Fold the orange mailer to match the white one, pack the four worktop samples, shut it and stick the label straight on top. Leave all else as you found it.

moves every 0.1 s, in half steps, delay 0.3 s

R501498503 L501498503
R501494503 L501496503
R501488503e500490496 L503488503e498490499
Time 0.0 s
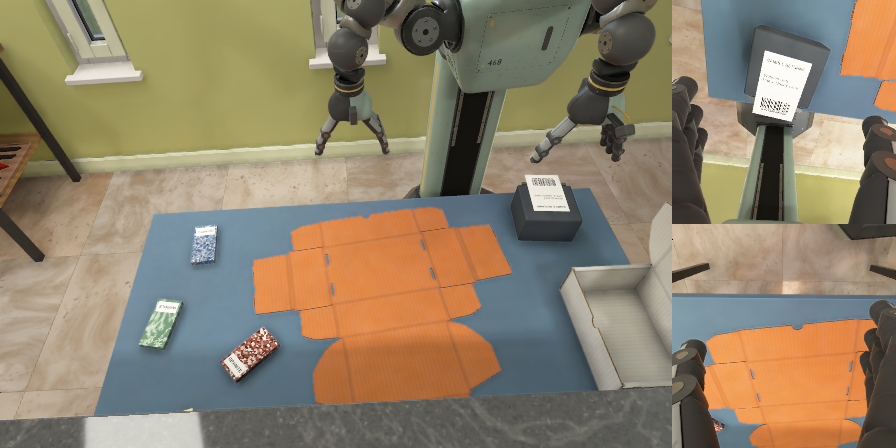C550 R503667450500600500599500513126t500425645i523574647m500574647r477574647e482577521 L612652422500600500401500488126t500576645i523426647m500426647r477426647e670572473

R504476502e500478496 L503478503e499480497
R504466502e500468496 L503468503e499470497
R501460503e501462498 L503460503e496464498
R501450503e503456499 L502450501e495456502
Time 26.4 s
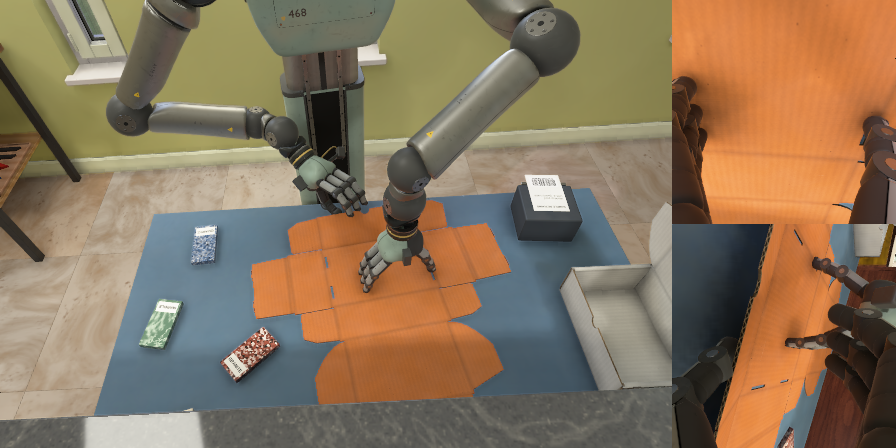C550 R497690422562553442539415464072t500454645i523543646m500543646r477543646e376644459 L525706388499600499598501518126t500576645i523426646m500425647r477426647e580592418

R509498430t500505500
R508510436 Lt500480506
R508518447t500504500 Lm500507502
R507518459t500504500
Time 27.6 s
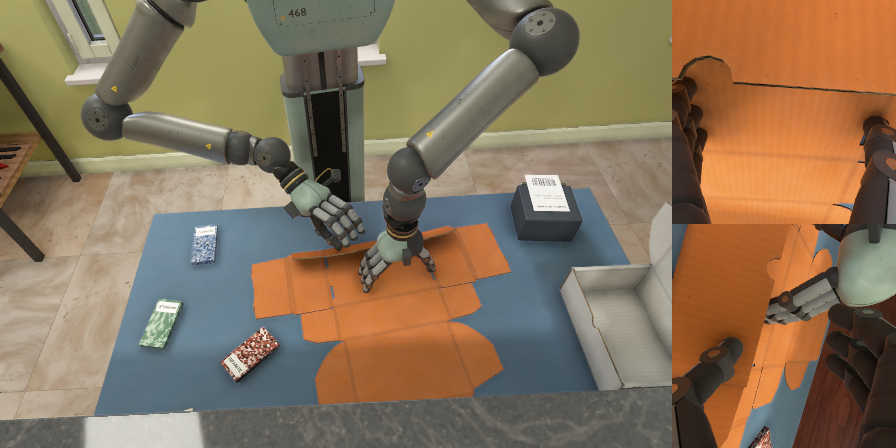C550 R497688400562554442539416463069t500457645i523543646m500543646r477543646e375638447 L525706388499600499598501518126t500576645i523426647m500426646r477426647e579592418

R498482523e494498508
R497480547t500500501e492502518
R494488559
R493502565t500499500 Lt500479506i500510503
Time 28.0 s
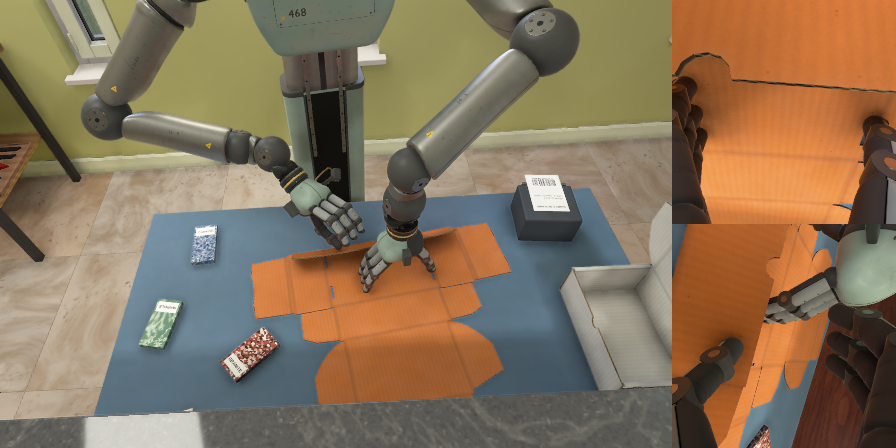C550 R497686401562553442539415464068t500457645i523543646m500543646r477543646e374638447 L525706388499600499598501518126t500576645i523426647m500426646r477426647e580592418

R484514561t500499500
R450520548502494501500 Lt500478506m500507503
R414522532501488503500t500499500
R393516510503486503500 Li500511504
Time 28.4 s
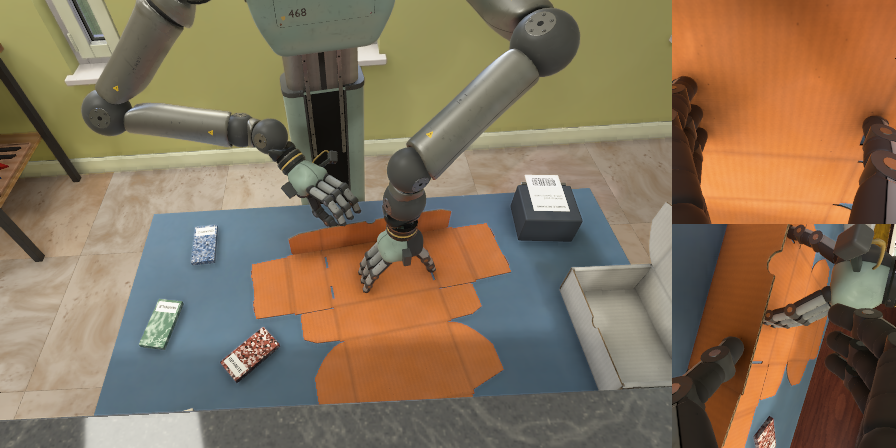C550 R495685414562553442539415464068t500457645i523543646m500543646r477543646e373640456 L525706388499600499598501518126t500576645i523426646m500426646r477426647e579592418

R392508487504484502500 Lr500506502
R400502465504484502500
R420500443504486502500
R463502414501486503500
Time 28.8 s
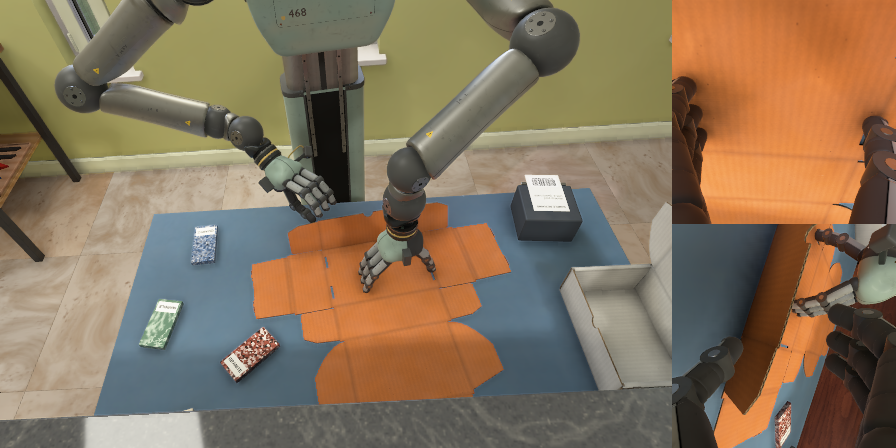C550 R476688420565555448543416467069t500456645i523543646m500543646r477543646e356617458 L525706388499600499598501518126t500576645i523425646m500426646r477426647e580592418

R505502393501484503500
R526502385502484501500e524520445
R529502384502486501500 Li500511504
R528500386502486501500 Lt500477507
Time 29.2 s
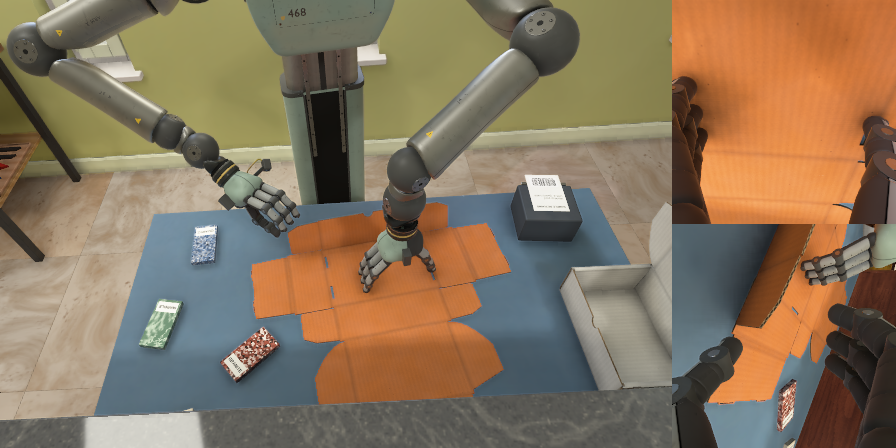C550 R463689405570556456548417471069t500456645i523543646m500543646r477543646e353606455 L525706388499600499598501518126t500576645i523426646m500426647r477426647e580592418

R528500388502486501500 Li500512504
R528502388500486500500
R528502388500486500500
R528500388500486500500e563516427
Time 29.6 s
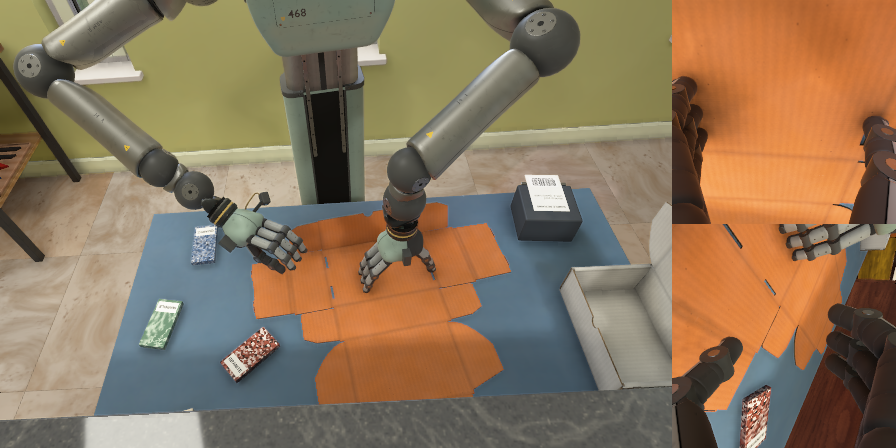C550 R469689381575556465551417476069t500456645i523543646m500543646r477543646e361613441 L525706388499600499598501518126t500576645i523426646m500426647r477426646e580592418

R527502389501486498500e571510424
R527506389499486497500
R525512393499486497500 Lt500476507
R524524406500488500500
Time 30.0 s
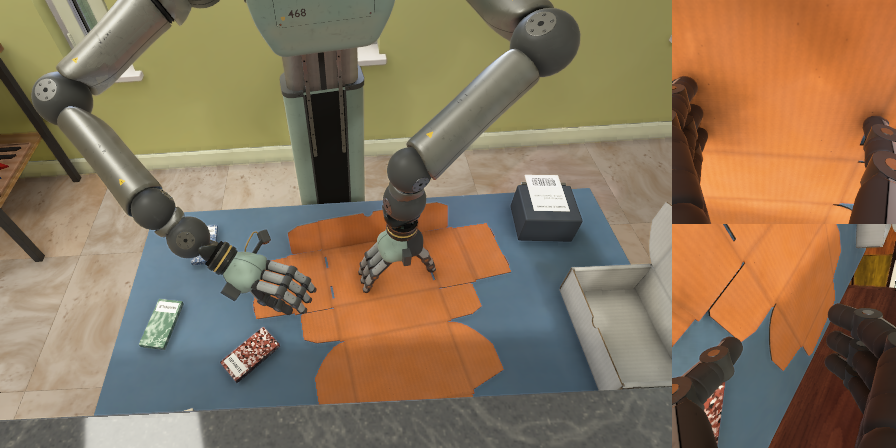C550 R475689356579555473552417482069t500456645i523543646m500543646r477543646e375617426 L525706388499600499598501518126t500576645i523426647m500426647r477426647e580592418

R521532417500490500500e607500436
R514528438498494499500e589498452
R504514467
L503536508
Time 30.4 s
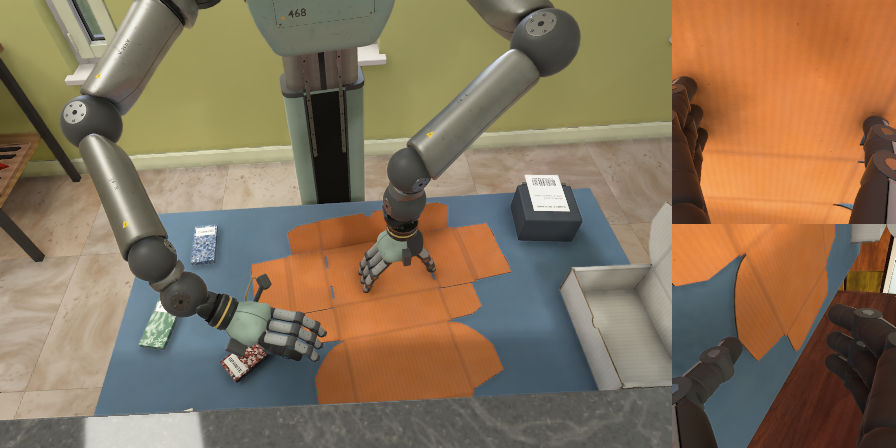C550 R481693335583554482552416488069t500456645i523543646m500543646r477543646e396618410 L525706388499600499598501518126t500576645i523426647m500426647r477426647e580592418

hold
Lt500476507
hold
Lt500475507i500512504
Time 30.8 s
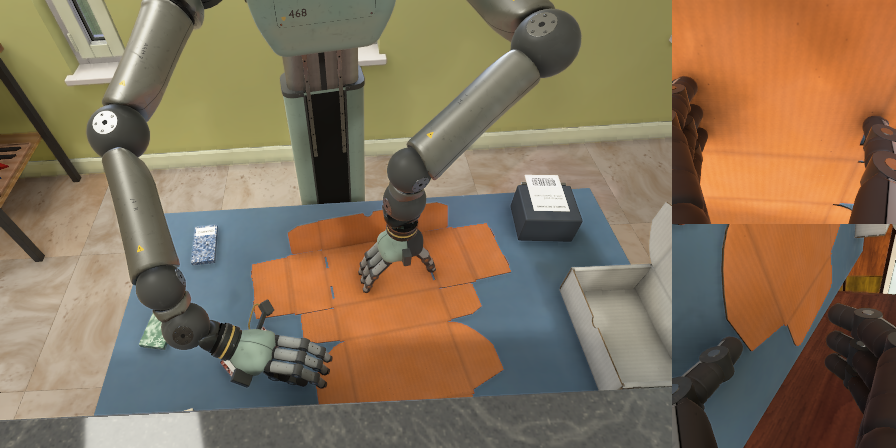C550 R482695329583553484552415490069t500456645i523543646m500543646r477543646e402618407 L525706388499600499598501518126t500576645i523426646m500426647r477426646e580592418

R503502497
R503504497
hold
hold
hold
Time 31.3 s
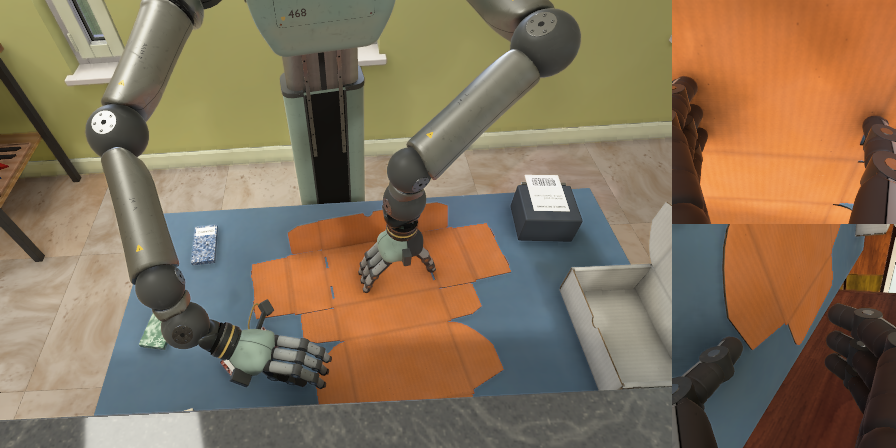C550 R482696329583553483552415490069t500456645i523543646m500543646r477543646e403618407 L525706388499600499598501518126t500576645i523426646m500426647r477426646e580592418

R507500494500496500500
R511498490500492500500
R510496491
Li500513504
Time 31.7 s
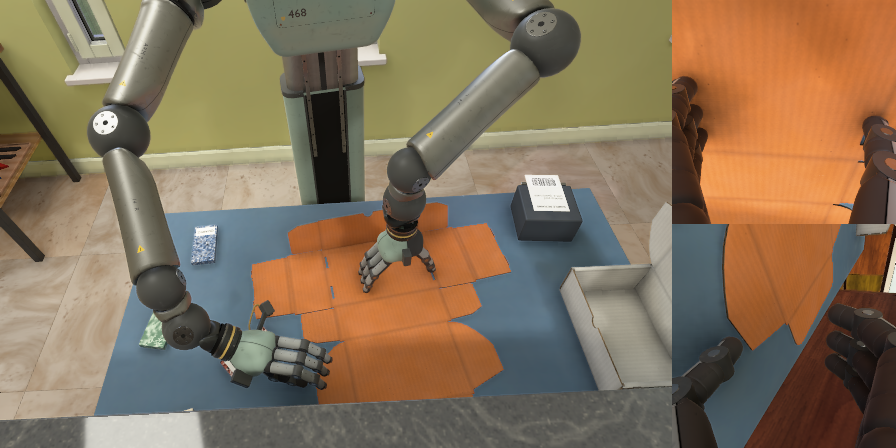C550 R482696328583553484552415490069t500456645i523543646m500543646r477543646e404618407 L525706388499600499598501518126t500576645i523426646m500426647r477426646e580592418

hold
hold
hold
R502504501 Lt500475507
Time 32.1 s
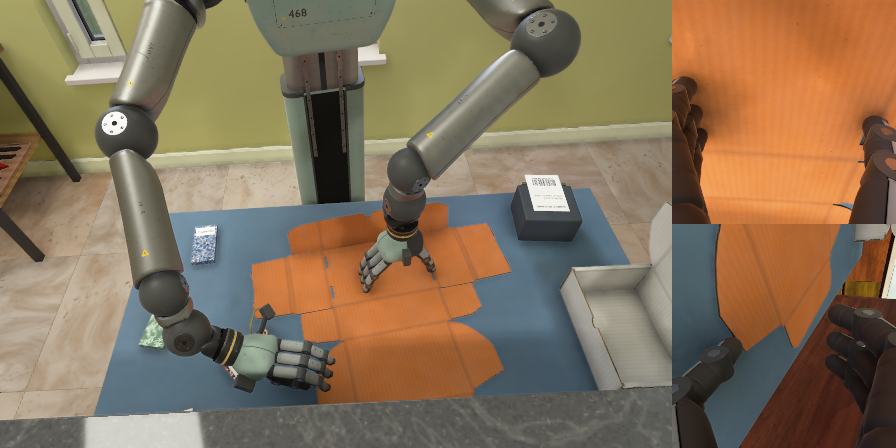C550 R483695327584553486552415492069t500456645i523543646m500543646r477543646e407617405 L525706388499600499598501518126t500576645i523426646m500426647r477426646e580592418

R502506501 Lr500505503
R503508499
R501508498 Lm500508503
R500508500 Lt500474507
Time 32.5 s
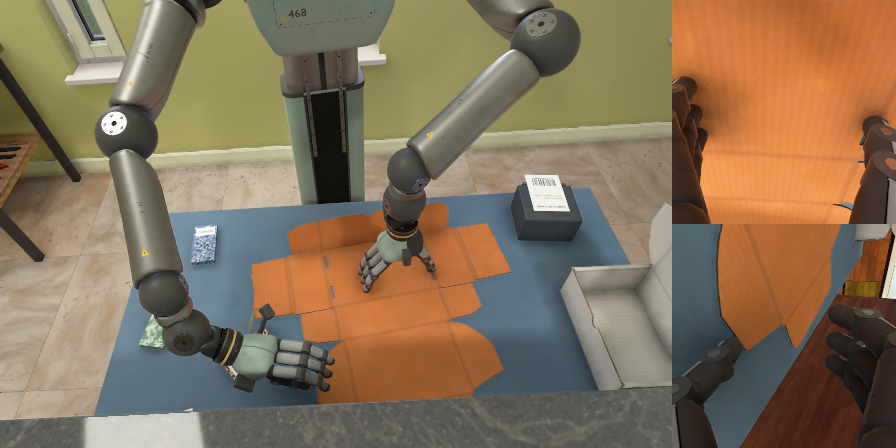C550 R483696328584553486552415492069t500456645i523543646m500543646r477543646e407618405 L525706388499600499598501518126t500576645i523426646m500426647r477426647e580592418

R502506501
R503506499
R503508499 Lr500506501
R502508501
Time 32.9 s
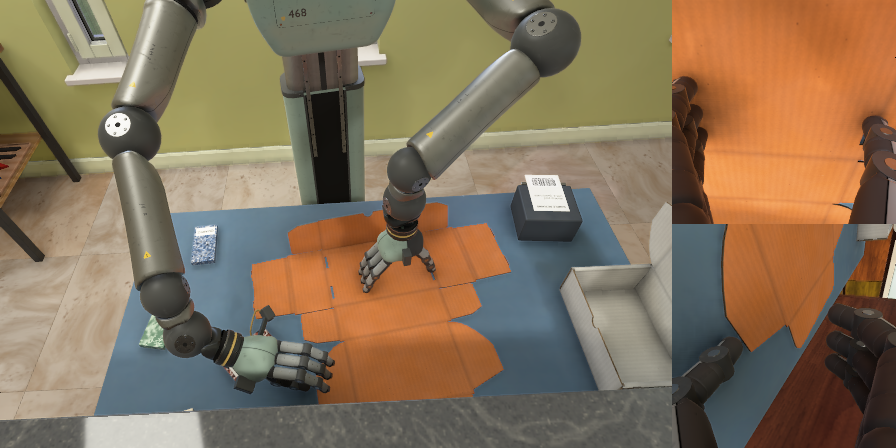C550 R483697327584553486552415492069t500456645i523543646m500543646r477543646e408618405 L525706388499600499598501518126t500576645i523426646m500426647r477426647e580592418

R502506501
R500506500
R502500501
Rt500498500
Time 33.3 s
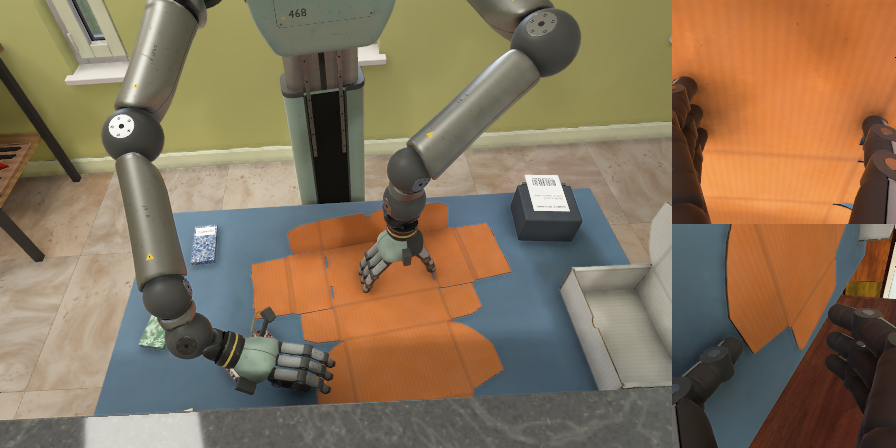C550 R483698327584553486552415492069t500457645i523543646m500543646r477543646e409619405 L525706388499600499598501518126t500576645i523426646m500426647r477426646e580592418

hold
R501500498
hold
hold
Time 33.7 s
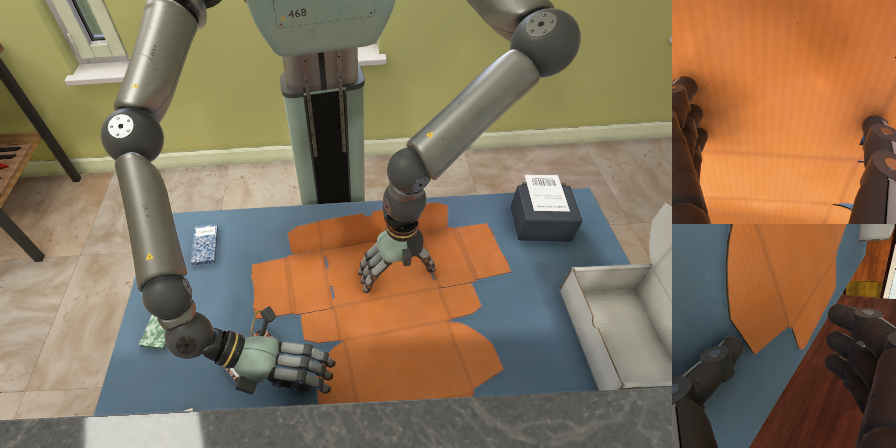C550 R483698327584553486553415492069t500456645i523543646m500543646r477543646e409619405 L525706388499600499598501518126t500576645i523426646m500426647r477426646e580592418

Li500513505
R504502500
R508502501t500499500 Lr500505503
R510502502t500498500
R508502501
R509502500
R511502500
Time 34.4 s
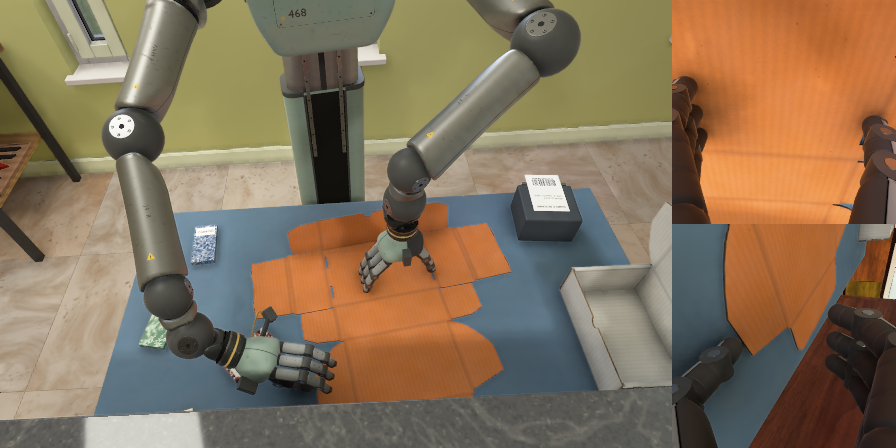C550 R484698328584553486553415492069t500456645i523543646m500543646r477543646e409619405 L525706388499600499598501518126t500576645i523426647m500426647r477426647e580592418

R510502502 Li500514504m500508502r500506502
R508502501
R508502501
R511502500t500497500
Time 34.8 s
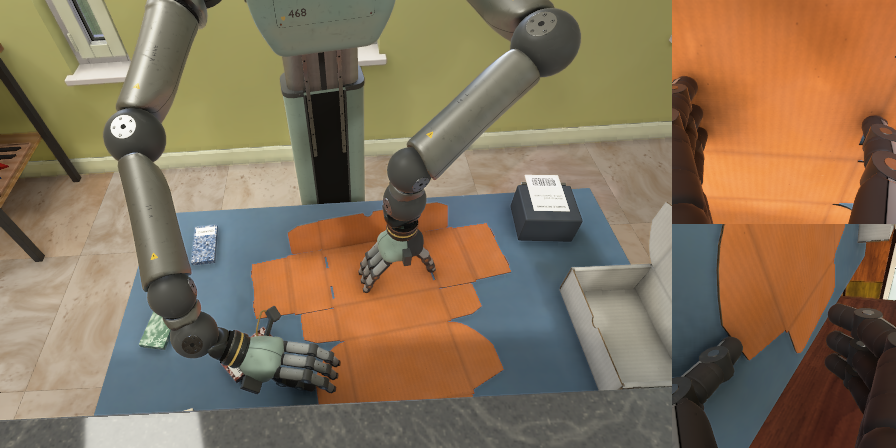C550 R486698328584553486553415492069t500456645i523543646m500543646r477543646e410619405 L525706388499600499598501518126t500576645i523426647m500426647r477426647e580592418

R501502498 Lr500506501
R500502500 Lm500507503
hold
Lt500475507
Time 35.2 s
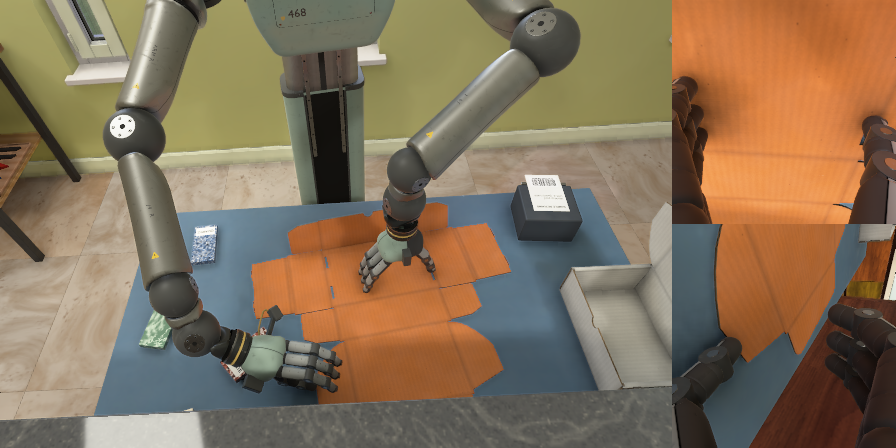C550 R486698328583554486553416492070t500455645i523543646m500543646r477543646e410619405 L525706388499600499598501518126t500576645i523426647m500427646r477426647e580592418

hold
Lr500505502
hold
R506502501 Li500514504
R513502501
R513496501 Lt500476507m500507503
R513492501
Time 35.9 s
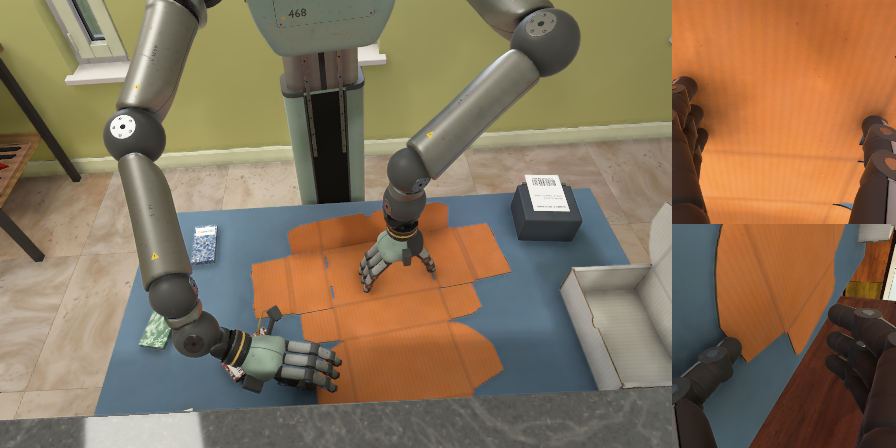C550 R486698328583553486553415492070t500455645i523543646m500543646r477543646e410619405 L525706388499600499598501518126t500576645i523426647m500426646r477427646e580592418

R512486503 Lr500504503
R512480503
R515474505t500503500
R518472504t500505500 Lr500504502
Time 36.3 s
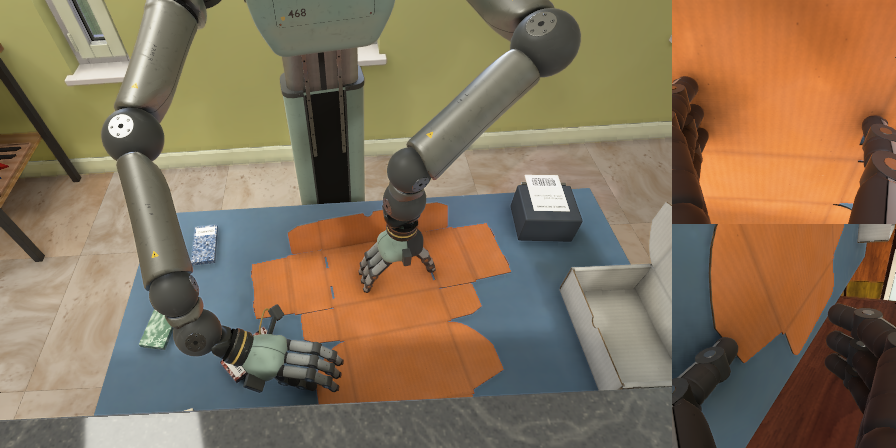C550 R487697328583554486553416492074t500451645i523543646m500543646r477543646e409618405 L525706388499600499598501518126t500576645i523426647m500426647r477427647e580592418

R524470504t500507500 Li500513504
R528470506t500509501 Lm500506502r500504501
R530474507t500510501 Lt500477507
R528482506t500512501 Li500512504
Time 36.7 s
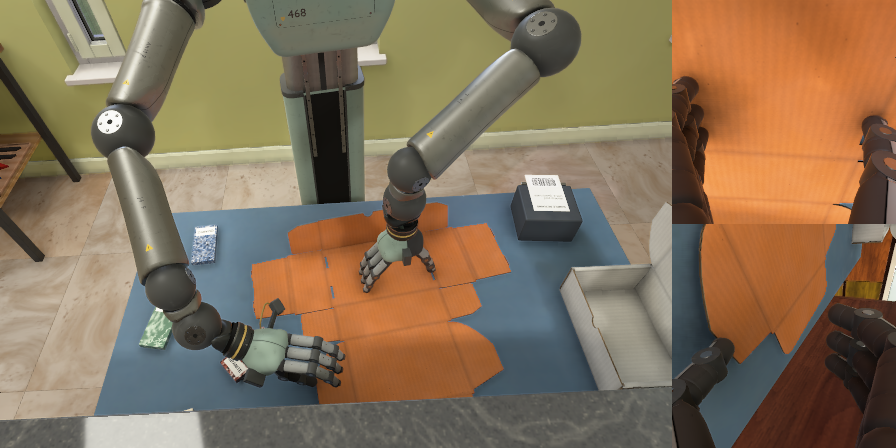C550 R488691328583554485554416492076t500449644i523543646m500543646r477543646e405616405 L525706388499600499598501518126t500576645i523427647m500427647r477426647e580592418

R524490504t500512500
Rt500511500 Lr500503501
R519502502 Lm500505502
hold
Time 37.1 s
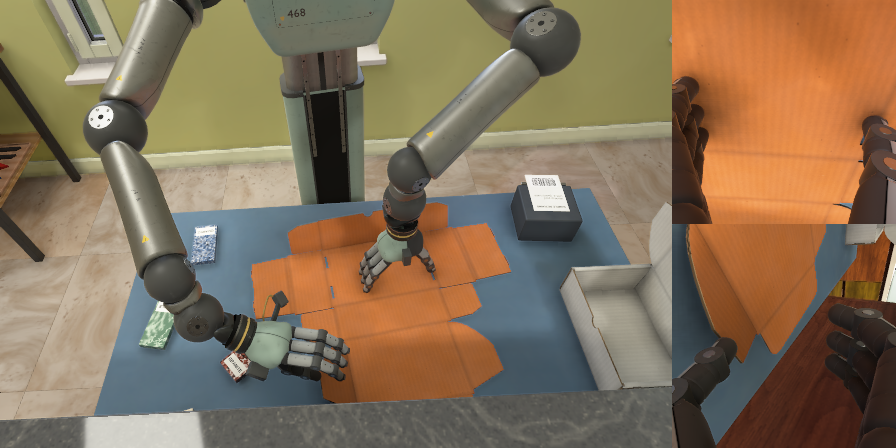C550 R490687329582555486554416492070t500456645i523543646m500543646r477543646e404614405 L525706388499600499598501518126t500576645i523427647m500427647r477427647e580592418

Rt500503501 Li500511504r500503501
R505502498t500501501 Lt500478507
R488498493t500498501
R475504491t500497501
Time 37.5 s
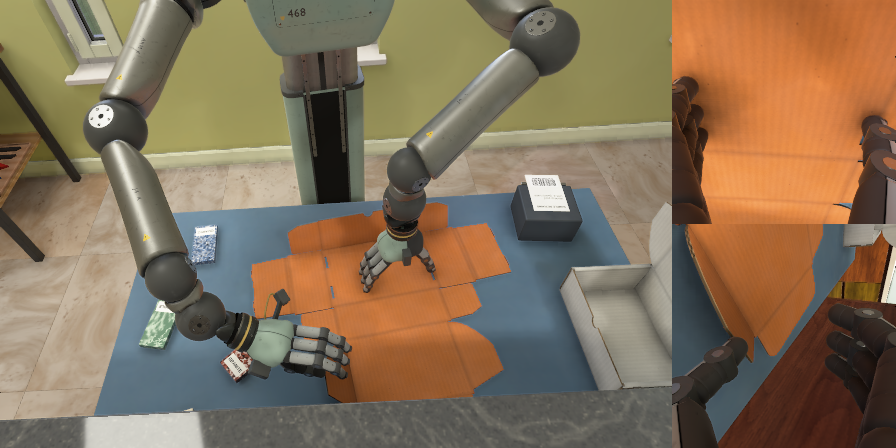C550 R491687329583555486554416491063t500462644i523543646m500543646r477543646e404614405 L525706388499600499598501518126t500575645i523426647m500426647r477426647e580592418

R471520492t500495500 Lt500479506
R476538496501500498500t500495500
R484550497
R493548497 Lt500480505
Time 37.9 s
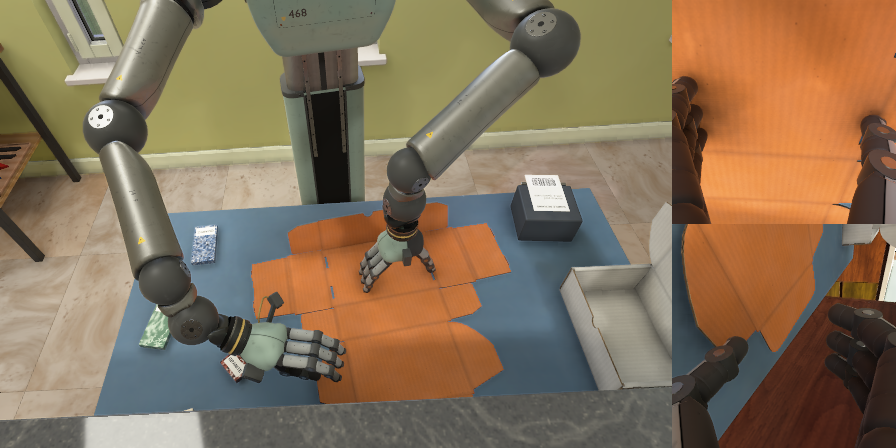C550 R487689328583553486553415491066t500460645i523543646m500543646r477543646e404615405 L525706388500600499598500518126t500575646i523426647m500426647r477426646e579592418

R503532499
R513516501 Lt500481505
R520508504 Lt500481506
R526502505
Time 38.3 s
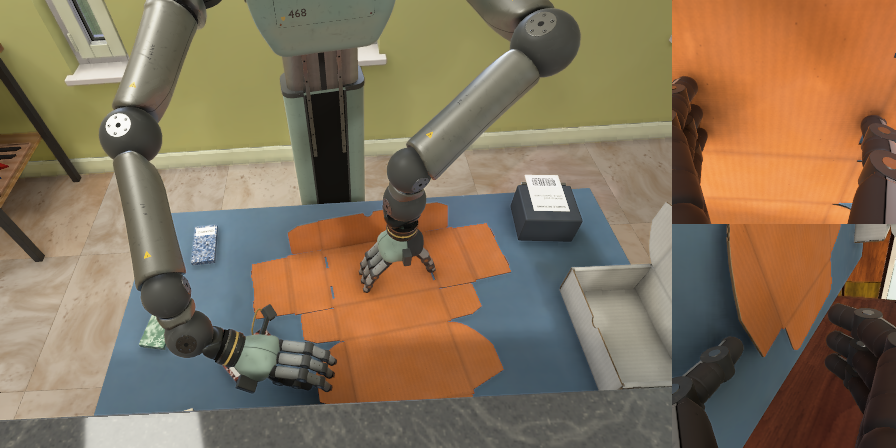C550 R485697328584553487552415491069t500456645i523543646m500543646r477543646e410619405 L525706388500600499598501518126t500575645i523426647m500426647r477426646e579592418

R531500505t500499500
R539500506501500498500
R544500509501500494500 Lt500481506
R548496510499500488500
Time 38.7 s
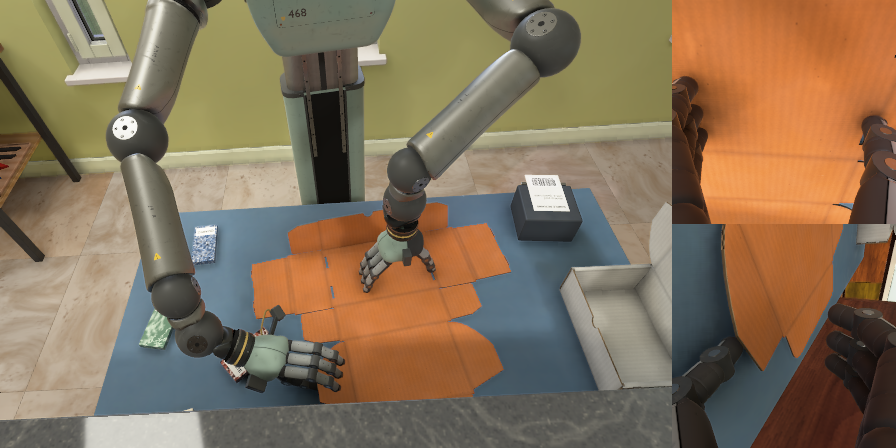C550 R489698329584553486552415491069t500456645i523543646m500543646r477543646e411620405 L525706388499600499598501518126t500575645i523426647m500426647r477426647e580592418

R545492511498500486500 Li500511504
R534476513496498479500
R511450514494496473500
R495438515495494472500 Lt500482506
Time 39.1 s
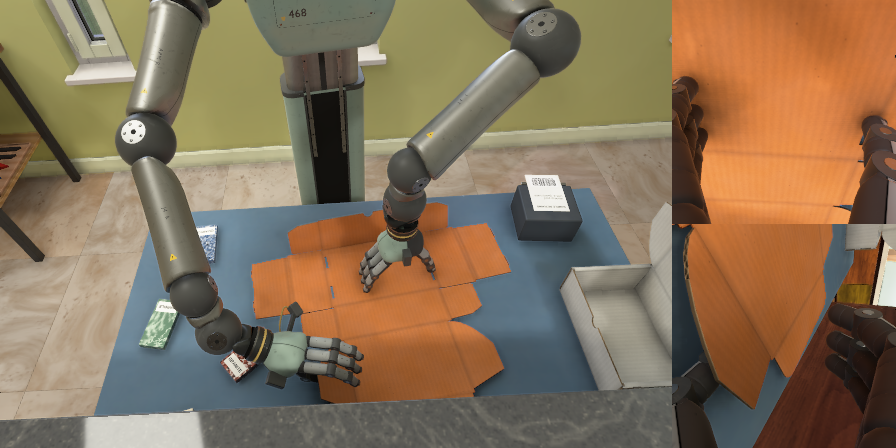C550 R499697331587547486546412492070t500455645i523543646m500543646r477543646e414623406 L525706388499600499598501518126t500575645i523426647m500426647r477426647e580592418

R490444518497492477500
R489452519498492479500t500503499 Li500510504
R489454519498492479500t500504499
R485450528499490478500
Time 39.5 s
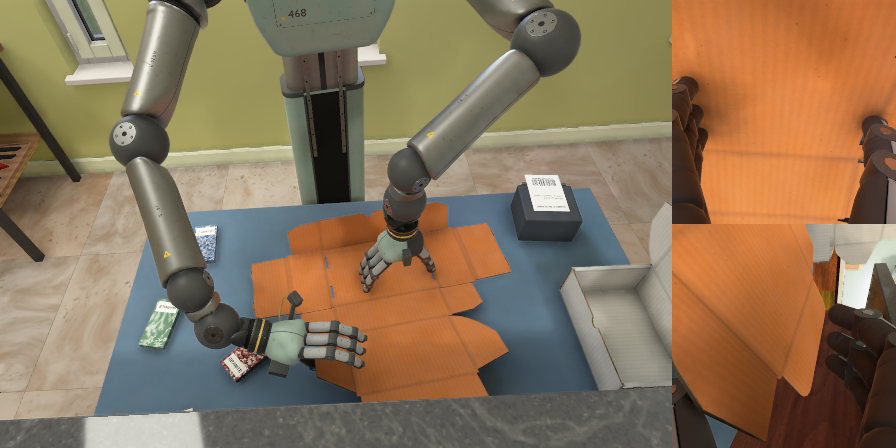C550 R499686334595529489529404496073t500453645i523543646m500543646r477543646e407625409 L525706388499600499598501518126t500576645i523427647m500426647r477426647e580592418

R478440545499486473500t500505500 Li500510503
R473434560500480470500t500505500
R473438571500478470500t500505500
R479448578501476478500t500505500 Li500509503m500505502
